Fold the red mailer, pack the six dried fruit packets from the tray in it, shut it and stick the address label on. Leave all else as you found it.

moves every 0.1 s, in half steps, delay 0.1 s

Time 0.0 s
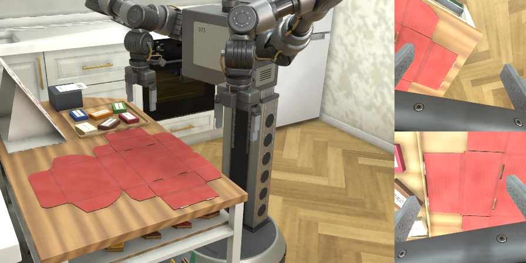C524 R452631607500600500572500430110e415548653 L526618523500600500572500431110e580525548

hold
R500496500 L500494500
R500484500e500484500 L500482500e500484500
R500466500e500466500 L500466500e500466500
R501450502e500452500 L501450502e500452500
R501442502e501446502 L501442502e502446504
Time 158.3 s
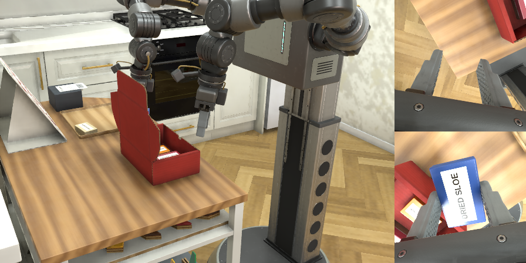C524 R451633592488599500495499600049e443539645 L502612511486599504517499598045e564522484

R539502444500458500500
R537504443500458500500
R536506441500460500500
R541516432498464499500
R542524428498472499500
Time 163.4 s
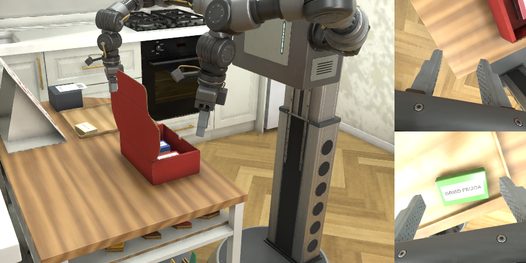C524 R417643665500600500472500596095e447548711 L502612511486599504517499598045e565522484

R512524502
R525548509
R526558509e501534509
R517550506e501536504
R508540503e500534500
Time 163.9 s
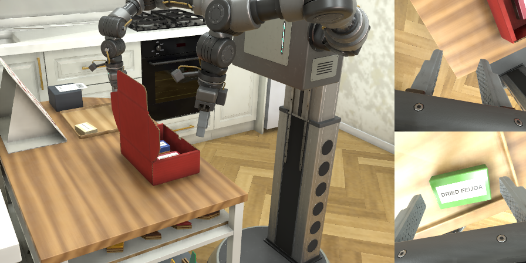C524 R420650666500600500472500596095e447552712 L502612511486599504517499598045e565522484

R502530501e500528500
R500516500
hold
hold
R502500501500500500460
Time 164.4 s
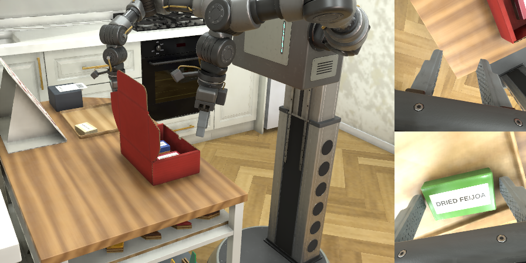C524 R421657667500600500472500596095e447557713 L502612511486599504517499598045e565522484

R500500500500500500460
R500500500500500500460
hold
R502500501500500500460
R500500500500500500490
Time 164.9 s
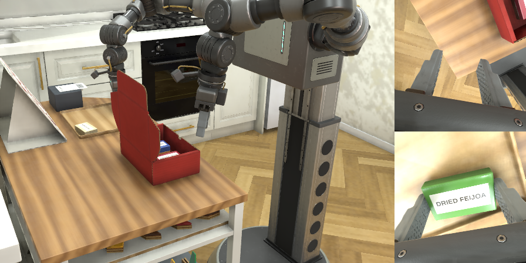C524 R421657667500600500472500596079e447557713 L502612511486599504517499598045e565522484

R500500500500500500490
R500500500500500500490
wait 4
R505458491500510500500
R512418477500520500500
R526414445500530500500
R542442417502532501500
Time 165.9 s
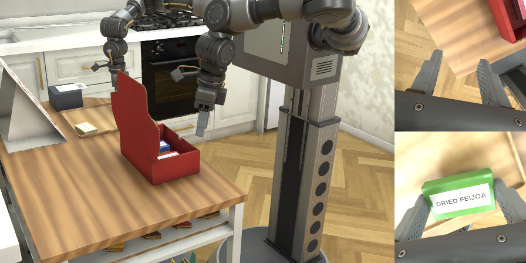C524 R422648664500600499481501598079e448554714 L502612511486599504517499598045e565522484

R551466397503534499500e469478425
R553476392501534498500e469480419
R553482392499534497500e472474412
R554482394498534499500e476470405
R554480394500534500500e480472395
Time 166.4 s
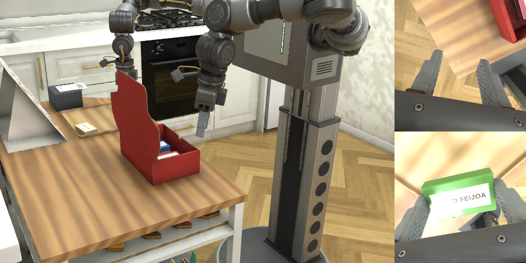C524 R435640639500600500510500600079e442549697 L502612511486599504517499598045e565522484

R555480392500534500500e485482393
R556480390500534500500e491486388
R555482392500534500500e500470387
R553482392498534499500e507468384
R553482393500534500500e512476388
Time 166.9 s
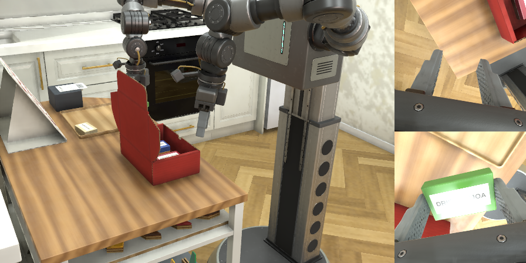C524 R448636613500600500538500593079e439543670 L502612511486599504517499598045e565522484

R553484393500534500500e518490388
R553490392500534500500
R549496390498534499500
R548500388498534499500e537498390
R548502390500534500500e549488386
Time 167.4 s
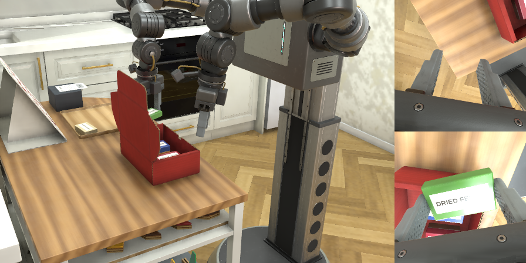C524 R461633586500600500563500578079e443540642 L502612511486599504517499598045e565522484

R546500389499534502500e553494392
R548502390499534502500e555510399
R548506390498534499500e560518402
R548518394498526499500
R547524404498518499500
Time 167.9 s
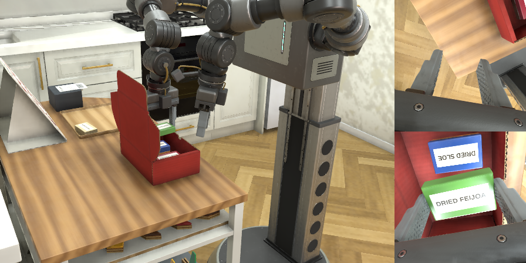C524 R472634559500600501583499556079e457541615 L502612511486599504517499598045e565522484

R533518437499510502500
hold
hold
hold
hold
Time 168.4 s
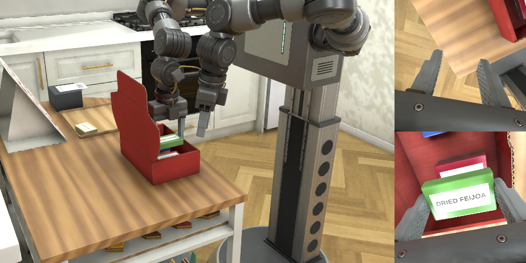C524 R478637548500600500586500551079e466545603 L502612511486599504517499598045e565522484

R500500500
hold
R501502498
hold
hold
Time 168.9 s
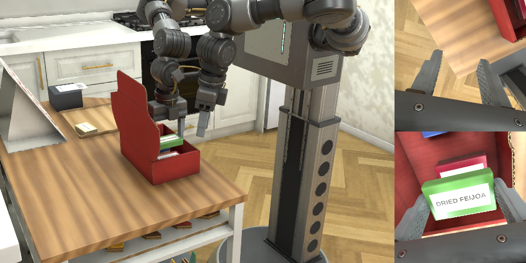C524 R478638548500600500586500551079e466545603 L502612511486599504517499598045e565522484

hold
hold
R500518500
R499538502
R499546502
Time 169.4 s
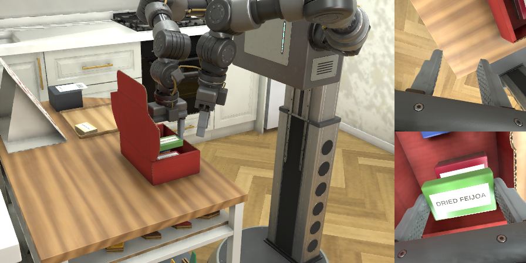C524 R477640548500600501586500551079e466546603 L502612511486599504517499598045e565522484

R498538499498500499500
R500530500
R499522502500500500514
R501514503500500500512
hold
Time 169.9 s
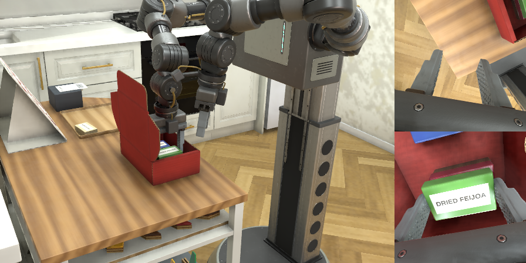C524 R477648548500600500586500551079e466553603 L502612511486599504517499598045e565522484

R500500500
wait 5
R499498502
hold
hold
hold
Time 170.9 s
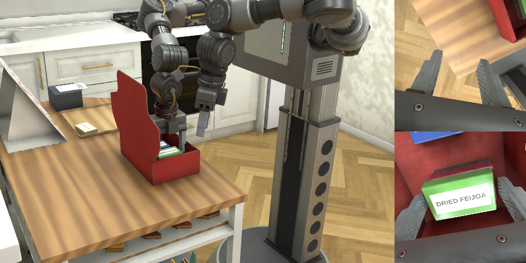C524 R477648548500600500586500551091e466553603 L502612511486599504517499598045e565522484

R499456502
R494418511500500500494
R477418541501498503500e470434542
R458454576502498501489e451452566
R444478597502496501500e439472582
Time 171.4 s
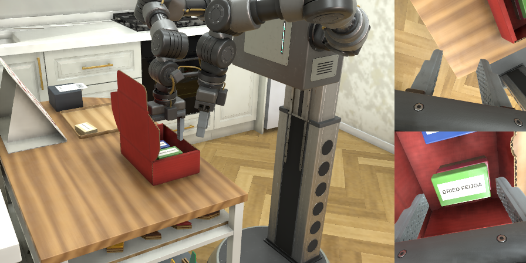C524 R476637551499600500586500551085e463545607 L502612511486599504517499598045e565522484

R440490604502496501494e438484591
R440496604504496501500e444488593
R442496603504496501495e453484591
R441494600504496501500
R439496599504496501497
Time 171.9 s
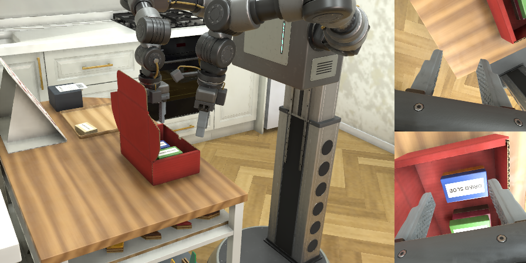C524 R461634576498600501584501554069e449540628 L502612511486599504517499598045e565522484

R427500593504496501500
R416504581504494501500
R405510566504494501500
R398514553505494504500
R397516546505494504500e492508529
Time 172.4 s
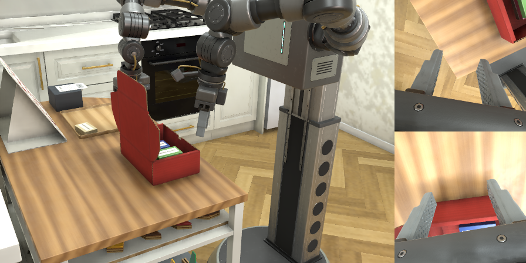C524 R443634597497600504581500558066e442539649 L502612511486599504517499598045e565522484

R395516546503494503500e495506521
R392518547503494503500e495508520
R393518545503494503500e497512509
R395518546505494504500
R398514542503494503500
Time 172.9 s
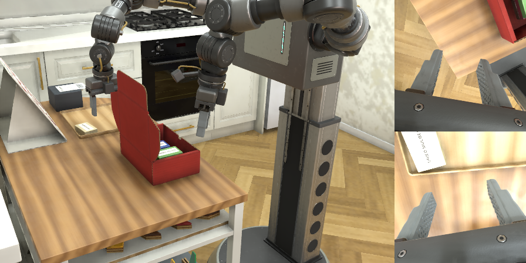C524 R417638608495600507578500562066e440542654 L502612511486599504517499598045e565522484

R411512536502494505500e496532494
R431510528
R460508516501498503500
hold
R498500499
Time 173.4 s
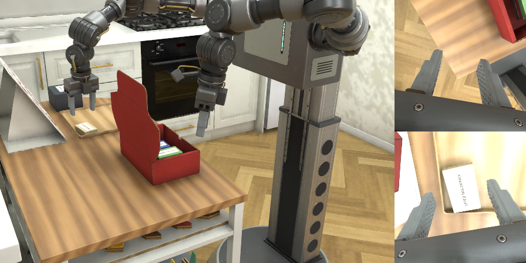C524 R397641617493599509576500565066e439547653 L502612511486599504517499598045e565522484

hold
hold
R510524489
R520546479500502500500
R523558478
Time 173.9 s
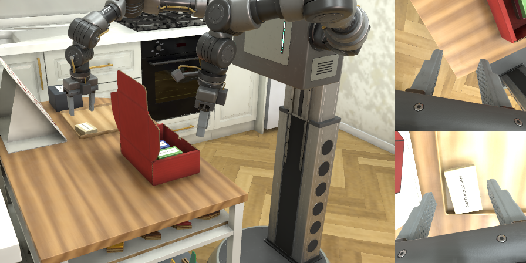C524 R397643616492599509576500565066e439548653 L502612511486599504517499598045e565522484

R512550485
R506542494e498538495
R503532499e500536500
R499518502e499522502
Re499504497
